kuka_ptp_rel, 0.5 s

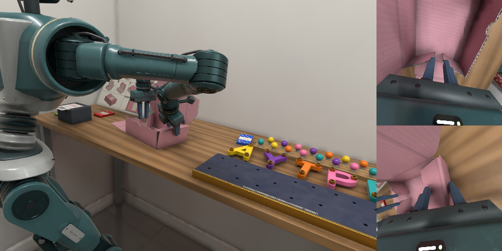R joints 90 53 -113 122 48 -44 95, 457 -135 74, 47 34 -81, -3 -92 -40, 46. L joints 84 25 -95 95 84 -83 -23, 454 66 76, 0 -1 -100, -100 6 0, 21. Torso joints 400. Base. Camera -203 -842 408, 69 65 -31, 70 -71 7

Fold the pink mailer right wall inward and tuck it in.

R: PTP_REL {A1 -0.79, A2 -2.70, A3 0.76, A4 -1.87, A5 1.19, A6 -0.14, A7 0.56}
R: GRIP(55.8)
L: PTP_REL {A1 -1.00, A2 1.55, A3 -0.78, A4 -0.16, A5 -0.82, A6 0.26, A7 -0.01}
